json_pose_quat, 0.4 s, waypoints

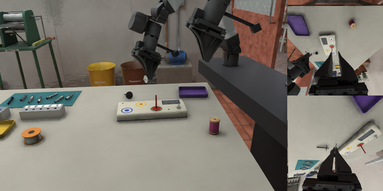R 446 -180 79, 36 37 -86, -36 90 23, 4. L 310 34 199, 42 -3 -91, 7 100 0, 19. Camera 580 698 388, -11 -91 -40, -99 14 -5
{"right": {"position": [0.446, -0.180, 0.079], "rotation": [0.216, -0.154, 0.951, 0.158], "gripper": 0.004}, "left": {"position": [0.310, 0.034, 0.199], "rotation": [0.215, 0.034, 0.976, -0.009], "gripper": 0.019}}

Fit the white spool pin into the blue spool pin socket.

{"right": {"position": [0.446, -0.143, 0.106], "rotation": [0.084, 0.000, 0.974, 0.212], "gripper": 0.000}, "left": {"position": [0.340, 0.007, 0.191], "rotation": [0.375, 0.074, 0.924, -0.029]}}
